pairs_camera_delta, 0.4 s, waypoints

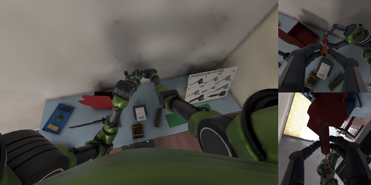R -98 -62 814, -73 66 -17, 63 75 22, 19, tips 0 -17 144, 12 19 146, -12 19 146. L -72 -51 706, -30 -3 95, 86 -45 26, 13, tips 0 16 144, 12 -15 146, -12 -14 146. Base. Camera 961, 0 -47 -88

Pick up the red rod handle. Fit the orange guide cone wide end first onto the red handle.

R: position x=+0 y=-1 z=+0 rotation rx=-0.1 ry=+0.0 rz=+0.1 grip=-15 thumb thumb_x=+0 thumb_y=+24 thumb_z=-11 index index_x=+0 index_y=-27 index_z=-12 middle middle_x=+0 middle_y=-27 middle_z=-12 | L: position x=-1 y=+0 z=+7 rotation rx=+0.0 ry=+0.2 rz=+0.0 grip=-13 thumb thumb_x=+0 thumb_y=-7 thumb_z=-2 index index_x=+0 index_y=+6 index_z=-2 middle middle_x=+0 middle_y=+6 middle_z=-2 | base forward=+0 left=+0 turn_left=+0.0
